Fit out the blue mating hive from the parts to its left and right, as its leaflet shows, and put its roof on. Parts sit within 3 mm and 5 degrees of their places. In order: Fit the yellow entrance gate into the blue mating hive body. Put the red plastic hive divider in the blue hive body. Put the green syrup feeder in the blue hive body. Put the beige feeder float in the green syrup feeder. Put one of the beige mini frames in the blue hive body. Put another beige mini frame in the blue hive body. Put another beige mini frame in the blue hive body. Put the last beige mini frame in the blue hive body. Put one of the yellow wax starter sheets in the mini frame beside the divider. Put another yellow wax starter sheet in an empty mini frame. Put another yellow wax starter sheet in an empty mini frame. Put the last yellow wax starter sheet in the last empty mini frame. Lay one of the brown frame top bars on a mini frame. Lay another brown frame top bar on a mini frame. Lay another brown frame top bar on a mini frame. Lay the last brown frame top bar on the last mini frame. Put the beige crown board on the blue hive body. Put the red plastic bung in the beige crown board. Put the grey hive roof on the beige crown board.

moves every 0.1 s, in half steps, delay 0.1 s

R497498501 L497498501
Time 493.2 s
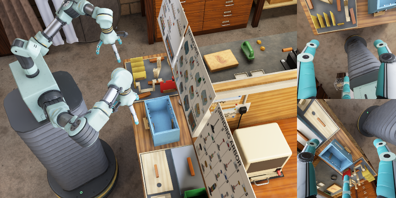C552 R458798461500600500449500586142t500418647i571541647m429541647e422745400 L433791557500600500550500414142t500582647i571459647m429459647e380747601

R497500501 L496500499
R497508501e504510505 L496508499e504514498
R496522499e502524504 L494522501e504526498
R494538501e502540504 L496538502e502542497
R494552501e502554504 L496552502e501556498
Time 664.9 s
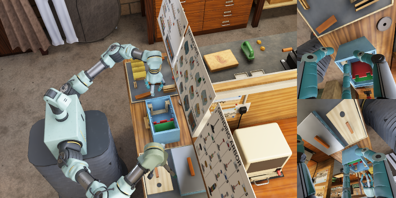C552 R494827410508593536437477574101t500391630i529516646m471517647e437804355 L488843527495599488594508532052t500528646i538478647m475486647e434805571

L493518653513456499500
L493518653513456499500
L493520653513456499500
L494524652513460499500
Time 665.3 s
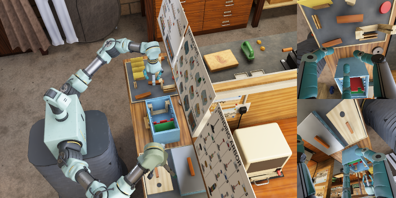C552 R494827410508593536437477574101t500391630i529516646m471517647e437805355 L488846551498600493585505553052t500528646i538478647m475486647e427807581

L493530646511466498500
L495534633508474498500
L496536605
L497534574e495530518
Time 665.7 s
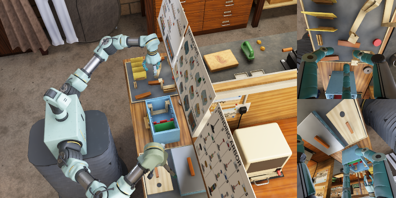C552 R494827410508593536437477574101t500391630i529516646m471517647e437805355 L488850573500600498573501568052t500528646i538478647m475486647e421809588

L497524541
hold
hold
hold
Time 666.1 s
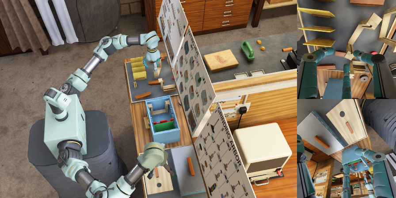C552 R494827410508593536437477574101t500391630i529516646m471517647e437804355 L488855583500600499571501571052t500528646i538478647m475486647e419812591

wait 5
L498496496
hold
hold
L498498499
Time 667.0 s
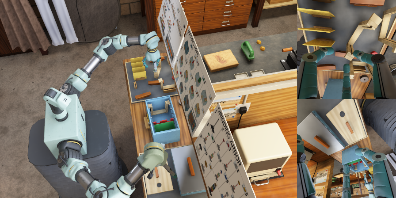C552 R494827410508593536437477574101t500391630i529516646m471517647e437804355 L488855582500600500571500571052t500528646i538478647m475486647e419812591

hold
hold
L497510501
L496520499501498498500
L496530499
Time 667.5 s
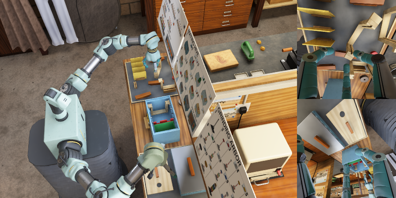C552 R494827410508593536437477574101t500391630i529516646m471517647e437804355 L488855582500600500571500571052t500528646i538478647m475486647e420813591

L497530501
L497522501
L497512501
hold
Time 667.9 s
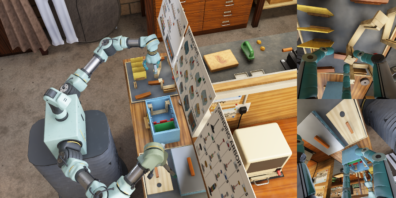C552 R494827410508593536437477574101t500391630i529516646m471517647e437804355 L488860582500600500570500571052t500528646i538478647m475486647e419816593

hold
hold
Lt500490500m508504500
Lt500489500m509505500
Lm509505500
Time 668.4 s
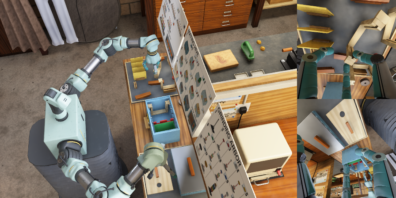C552 R494827410508593536437477574101t500391630i529516646m471517647e437804355 L488860582500600500570500571047t500524647i538478647m478487647e419816593

Lt500495500m506504499
Lt500493499m509507497
Lt500490498m511510495
Lt500488497m512512494
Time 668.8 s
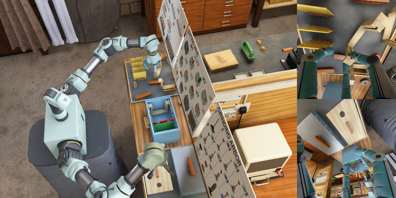C552 R494827410508593536437477574101t500391630i529516646m471517647e437804355 L488860582501600500570500571041t500520648i538478647m483488648e419816593

Lt500487496m511514493
Lt500486494m510517492
Lt500487492m509519492
hold
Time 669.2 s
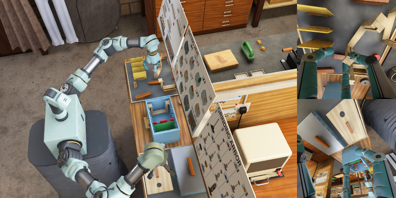C552 R494827410508593536437477574101t500391630i529516646m471517647e437804355 L488860582501600500570499571040t500518648i538478647m483487648e419816593

hold
hold
hold
L495482497
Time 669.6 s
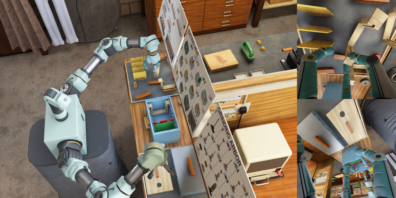C552 R494827410508593536437477574101t500391630i529516646m471517647e437804355 L488860582500600500570500571041t500517646i538478647m480489648e419816593

L488468492500502500500
L471450474500508500500
L453444458500516500500
L439448444500528500500
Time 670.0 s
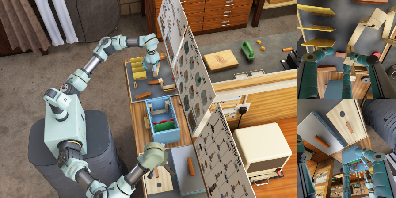C552 R494827410508593536437477574101t500391630i529516646m471517647e437804355 L486856580500600500571500570041t500517646i538478647m480489648e418814593

L432460436500538500500
L433472435500546500500
L437482435500550500500
L441488437499552502500
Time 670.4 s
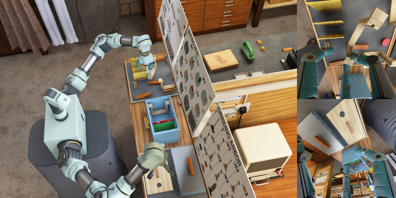C552 R494827410508593536437477574101t500391630i529516646m471517647e437804355 L476850571501600500583499555041t500517646i538478647m480489648e413810596

L447490439499554502500
L451494440499552502500
L455496437500552500500
L462498434500552500500
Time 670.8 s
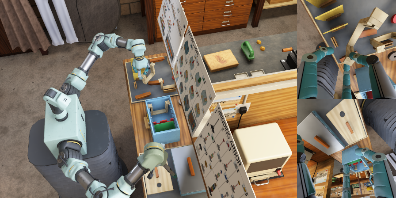C552 R494827410508593536437477574101t500391630i529516646m471517647e437804355 L468849562500600500595500530041t500517646i538478647m480489648e410809597

L468498432500552500500
L480500428500552500500
L494504425500552500500
L509508420500552500500
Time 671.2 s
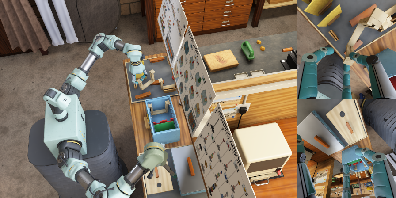C552 R494827410508593536437477574101t500391630i529516646m471517647e437804355 L464849551500600500600500503041t500517646i538478647m480489648e411808596

L521514416499552502500
L532524414499548502500
L537534417500540500500
L533540431498528499500
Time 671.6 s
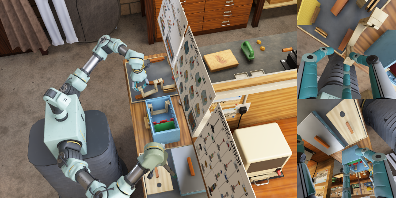C552 R494827410508593536437477574101t500391630i529516646m471517647e437804355 L467852539500600500597500476041t500517646i538478647m480489648e419808590

L526538450
L514526471498506499500
L506514487
hold
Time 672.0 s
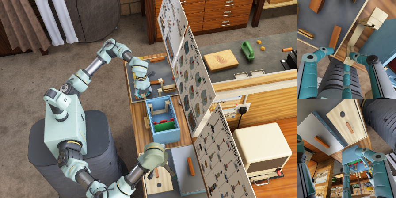C552 R494827410508593536437477574101t500391630i529516646m471517647e437804355 L472857531500600500594500467041t500517646i538478647m480489648e426810584

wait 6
L498498503
hold
hold
hold
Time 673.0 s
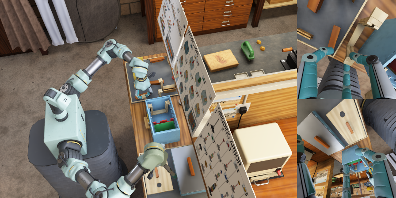C552 R494827410508593536437477574101t500391630i529516646m471517647e437804355 L472858530500600500595500467041t500517646i538478647m480489648e427811584

hold
L499496502501504503500
L502496501500508507500
L506496502501512510500
L506498502500514512500
L506506502498512511500
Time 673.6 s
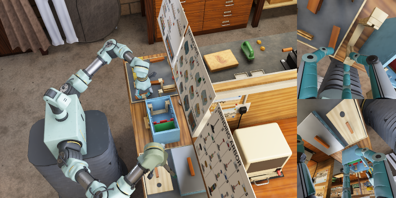C552 R494827410508593536437477574101t500391630i529516646m471517647e437804355 L472858531497600500593503464041t500517646i538478647m480489648e428810583

L503514502499510509500
L502520501
L499522502
hold
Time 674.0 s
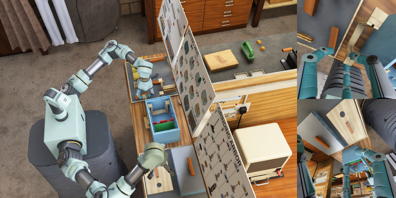C552 R494827410508593536437477574101t500391630i529516646m471517647e437804355 L473860531492600500591507459041t500517646i538478647m480489648e429811581

L497508501
hold
hold
hold
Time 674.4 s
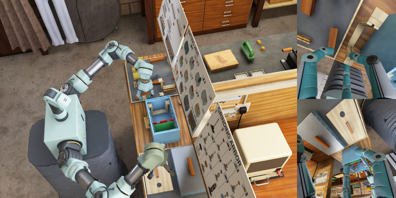C552 R494827410508593536437477574101t500391630i529516646m471517647e437804355 L473862531492600500591508459041t500517646i538478647m480489648e430812581

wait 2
Lt500513500m494497500
Lt500510498m491495500
Lt500508497
Lt500507499m495495500
Lt500503501m501499499
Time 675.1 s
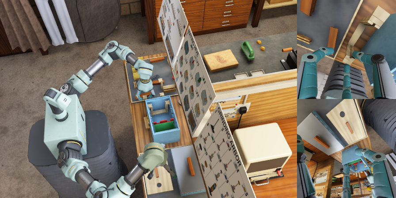C552 R494827410508593536437477574101t500391630i529516646m471517647e437804355 L473862531492600500591508459052t500526644i538478647m473486648e430812581

Lt500501503m503501499
Lm503502499
hold
hold
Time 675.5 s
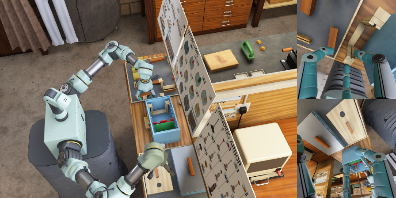C552 R494827410508593536437477574101t500391630i529516646m471517647e437804355 L473862531492600500591508459053t500529646i538478647m474485648e430812581

Lm501500499
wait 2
L492488502
L487476501
L481458500
L478444497
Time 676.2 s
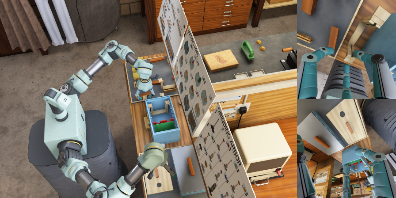C552 R494827410508593536437477574101t500391630i529516646m471517647e437804355 L473860531492600500591508459052t500528647i538478647m476486646e429811581

L478444497
L481454497
L487470498
hold
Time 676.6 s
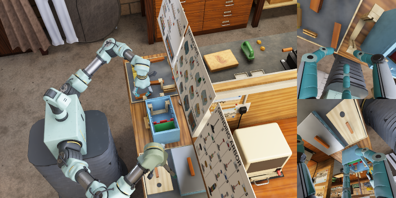C552 R494827410508593536437477574101t500391630i529516646m471517647e437804355 L470853530492600500591507459052t500528647i538478647m476486646e427806581

L494492501
hold
hold
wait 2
Lt500518501i490506501m507504502
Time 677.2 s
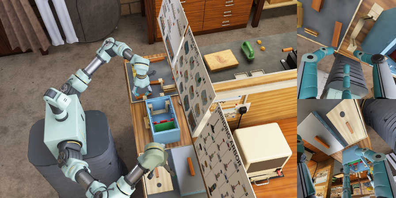C552 R494827410508593536437477574101t500391630i529516646m471517647e437804355 L469851530492600500591508459052t500528647i538478647m476486646e427805581

Li494504503
Lt500518500i493504503
Lt500510499i493504502m508505500
Li491505501m510506499
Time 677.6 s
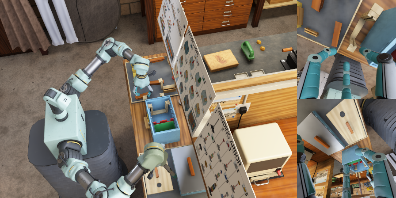C552 R494827410508593536437477574101t500391630i529516646m471517647e437804355 L469852530492600500591508459054t500547647i532481650m482489648e427805581

Li490506500m509505498
Li489506499
Li489507498
Li488507498
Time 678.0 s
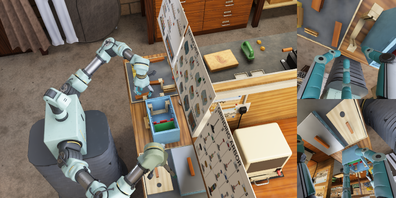C552 R494827410508593536437477574101t500391630i529516646m471517647e437804355 L469852530492600500591508459041t500551647i521488650m491494647e427805581

Li489506497
Li493504498
hold
hold
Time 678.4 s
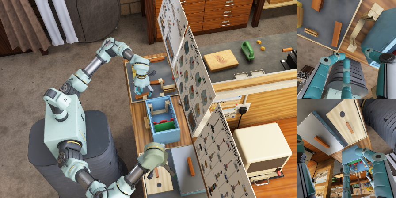C552 R494827410508593536437477574101t500391630i529516646m471517647e437804355 L469852530492600500591508459032t500551647i509495647m491495647e427805581

L506498502500494500500
L514500500500488500500
L522500500502476501500
L524502499502466501500
L524500499502456501500
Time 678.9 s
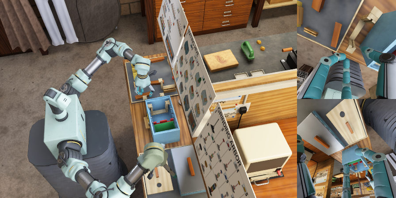C552 R494827410508593536437477574101t500391630i529516646m471517647e437804355 L471852530492600500593508463032t500551647i509495647m491495647e428805580

L523502501502452501500
L522502500503450502500
L522504500503448502500e520518484
L522506500503450502500
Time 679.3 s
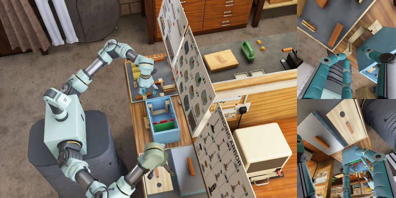C552 R494827410508593536437477574101t500391630i529516646m471517647e437804355 L475852530491600499599509486032t500551647i509495647m491495647e430806578

L522510500503452502500
L517514499502462501500
L512516500502472501500
L504514501
